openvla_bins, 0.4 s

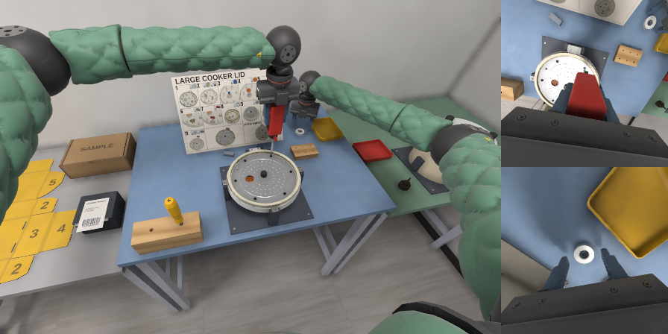R 226 -180 1022, 0 67 74, 93 27 -24, 60. L 75 -146 698, 0 66 75, 98 -16 14, 42. Base. Head -10 48. Camera 682, 0 -67 -75

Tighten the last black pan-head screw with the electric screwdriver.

128 128 128 128 128 128 139 128 130 130 128 128 128 74 128 128 128 128 128
